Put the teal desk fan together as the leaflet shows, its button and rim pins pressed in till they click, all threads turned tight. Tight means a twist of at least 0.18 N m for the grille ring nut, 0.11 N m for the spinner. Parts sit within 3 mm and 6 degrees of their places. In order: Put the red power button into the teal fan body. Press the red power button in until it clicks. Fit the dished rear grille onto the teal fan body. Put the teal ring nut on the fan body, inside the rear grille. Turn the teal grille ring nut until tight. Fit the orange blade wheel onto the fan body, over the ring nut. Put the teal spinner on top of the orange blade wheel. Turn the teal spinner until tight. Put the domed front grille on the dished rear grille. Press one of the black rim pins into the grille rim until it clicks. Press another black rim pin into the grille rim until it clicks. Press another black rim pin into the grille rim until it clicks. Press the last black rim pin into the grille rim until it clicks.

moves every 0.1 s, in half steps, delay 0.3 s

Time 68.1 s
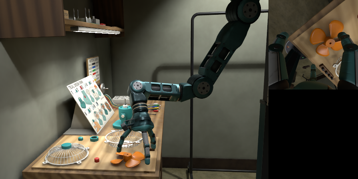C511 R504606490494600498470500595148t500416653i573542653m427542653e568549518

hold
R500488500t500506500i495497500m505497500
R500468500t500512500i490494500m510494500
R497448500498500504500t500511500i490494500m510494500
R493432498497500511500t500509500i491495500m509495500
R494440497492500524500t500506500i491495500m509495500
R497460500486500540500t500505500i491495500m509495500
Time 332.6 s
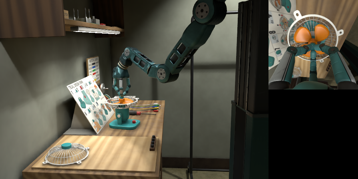C511 R481575617500600501587501450008t500488651i510506651m488507651e539540563

R498502504500424500500i511506502
R499508501499452501500t500497501i505503501m496502501
R500514500
R501514499500498500500
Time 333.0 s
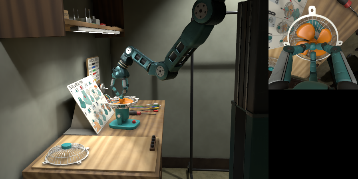C511 R481575617500600501600500496025t500478652i517510652m482510652e540537568

R500508500
R500504500
hold
hold
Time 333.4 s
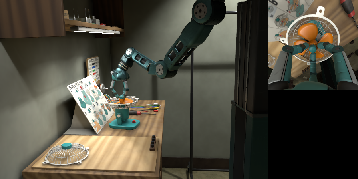C511 R481578618500600500599500510029t500477652i520512652m480511652e539536570

Rt500505500i496498500m504498500
R499500499500502500500
Rt500505500m504498500
Rt500500499i496498500m501500500
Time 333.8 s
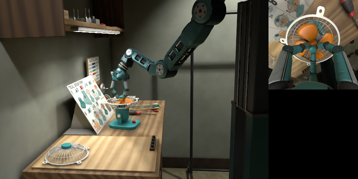C511 R481578618500600500599500510029t500477652i520512652m480511652e539536570

Rt500499500
R500502500500502500500i496498501
Ri499500500m501499499
Rt500508497i490494495m511493495
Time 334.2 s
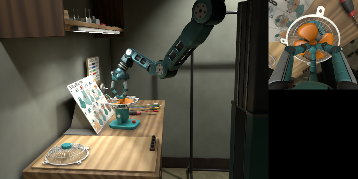C511 R481578618500600500600500509022t500480653i516509652m483510653e539536570

R501504499500502500500t500516492i482489488m520488488
R500502500500506500500t500513494i485491491m517490491
R500502500500522500500t500513494i484491490m518490490
R500502500500540500500t500514493i481489488m521488488
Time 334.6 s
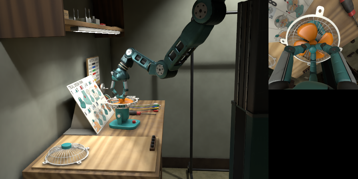C511 R481578618500600500600500508019t500481652i514508652m484510652e539536570

R500502500500550500500t500516492i479488486m523487486
R500502500500554500500t500518490i476487483m526485483
R500502500501556501500t500519489i475486482m527485482
R499502501501554501500
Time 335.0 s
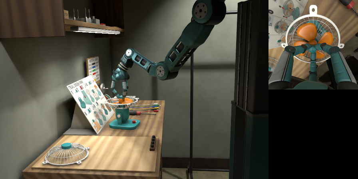C511 R481578618500600500599500488018t500482652i514508652m484509652e540537568

R499502501501534501500t500519490i475486483
hold
hold
R500496503500502500500t500514493i480489488m520489488
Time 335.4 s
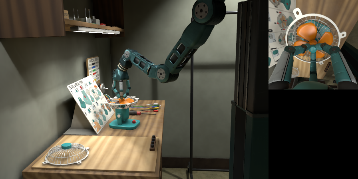C511 R481578617500600500588500452018t500482652i514508652m485509652e540540564

R500492503t500505498i493496497m507496497
Rt500499500i501500500m499500500
Rt500499500m499501500
Rt500498500i501501500m498501500
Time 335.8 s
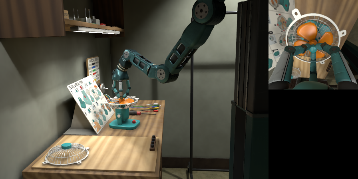C511 R481578617501600500587499450018t500482652i515509652m485509652e540540563

Rt500498499i502501499m499501499
hold
Rt500499500
hold
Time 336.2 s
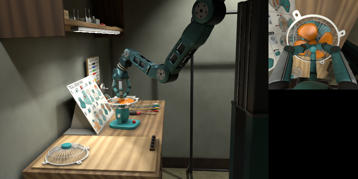C511 R481577618500600500586500450023t500480652i516509653m482510653e539540563

hold
R501480499t500494500i507504500m495503500
R499460496501500501500t500488501i511507501m489506501
R488444484505496506500t500483501i515509501m486508501
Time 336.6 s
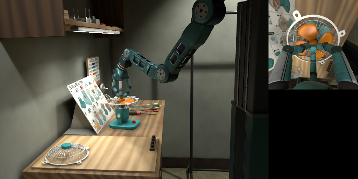C511 R481577618500600500586500449026t500479652i518510652m481511652e539540563

R476440462512488513500i511506500
R460466431522480523500
R449500403527474532500m497502500
R446514389527470538500
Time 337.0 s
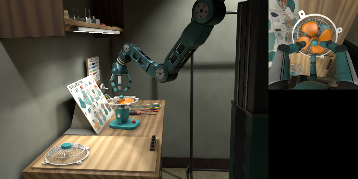C511 R479568616496600503587505452053t500465653i530517653m470517653e539539563

R449516386528468539500
R452518386524468538500
R453520388517468533500
R453520388513468529500
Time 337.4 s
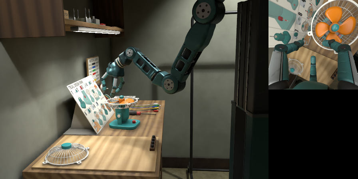C511 R467567595470593520590534474062t500461653i534520652m466520653e545550548

R453518388510468523500
R456518388506470516500
R456518385505470512500
R459516382504468504500
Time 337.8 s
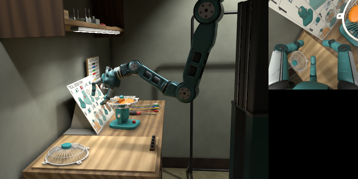C511 R456570570444580522582557501062t500461653i534520652m466520653e558557533

R462514385501468499500
R462514385500470494500
R468514388500472492500
R474510401502474490500
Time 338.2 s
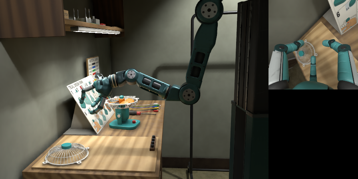C511 R446574544436576511576561522062t500461653i534520652m466520653e559558528

R482508419502480493500
R491506443500486494500
R496504463500490497500
R498502483
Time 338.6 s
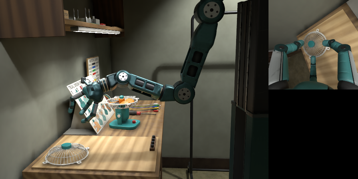C511 R439576521440580500574556538062t500461653i534520652m466520653e552556525

hold
hold
hold
R500504500
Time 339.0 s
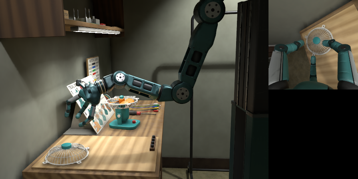C511 R438577514441581497572554543062t500461653i534520652m466520653e549555524

R500518500e499518501
R500534500e499536501
R500542500e499544501
R499542501e499542501
R500534500e499536501
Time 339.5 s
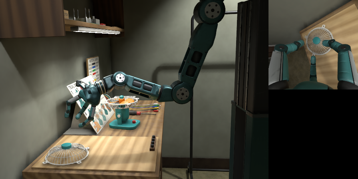C511 R438579514441581496572555543062t500461653i534520652m466520653e549556524

R500518500e499522501
hold
hold
hold
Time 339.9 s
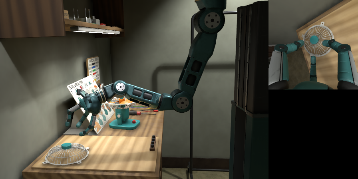C511 R438588514441581496572554543062t500461653i534520652m466520653e549566524

hold
R494504500499500490500
R486510499499500479500
R472516499503500465500
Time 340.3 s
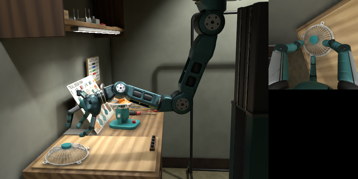C511 R438588514441581496572555543062t500461653i534520652m466520653e549566524

R463524496505500455500
R461524496503500451500
R462524497503500451500
R468526497503500456500
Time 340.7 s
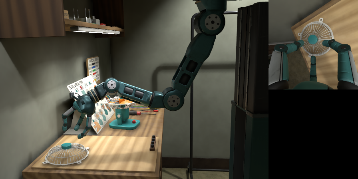C511 R434591514458591497581539543062t500461653i534520652m466520653e540563524

R476534498503500468500
R485538498502500476500
R493538498501500486500
R500532500
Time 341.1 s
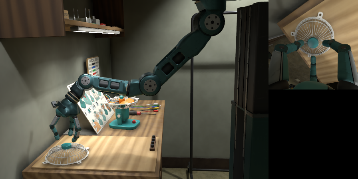C511 R428597513489599499589511543062t500461653i534520652m466520653e516546523

R503522500
R501506501
hold
hold
